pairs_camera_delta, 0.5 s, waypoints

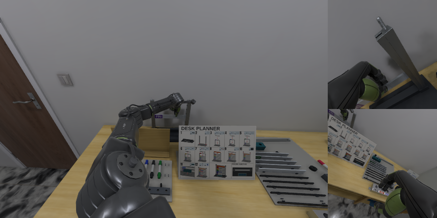R 504 222 122, 0 85 53, 27 -51 82, 36, tips 15 21 124, 24 72 125, 6 73 125, -10 40 66, -22 39 60. L 93 43 881, 0 81 58, -1 58 -81, 0, tips 14 -41 123, 23 -53 125, 6 -54 124, -10 -43 56, -22 -42 51. Base. Head 61 31. Camera 679, 0 -85 -52

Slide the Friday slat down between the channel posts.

R: position x=+0 y=+0 z=+0 grip=-1 thumb thumb_x=+0 thumb_y=+0 thumb_z=+0 index index_x=+0 index_y=+0 index_z=+0 middle middle_x=+0 middle_y=+0 middle_z=+0 ring ring_x=+0 ring_y=+0 ring_z=+0 little little_x=+0 little_y=+0 little_z=+0 | L: position x=-1 y=+74 z=+46 rotation rx=+0.1 ry=+0.0 rz=+0.0 thumb thumb_x=+8 thumb_y=-46 thumb_z=-32 index index_x=-7 index_y=+27 index_z=-16 middle middle_x=-2 middle_y=+26 middle_z=-19 ring ring_x=+0 ring_y=+0 ring_z=+0 little little_x=+0 little_y=+0 little_z=+0 | base forward=+0 left=+0 turn_left=+0.0 | head pan=-0.1 tilt=+0.1
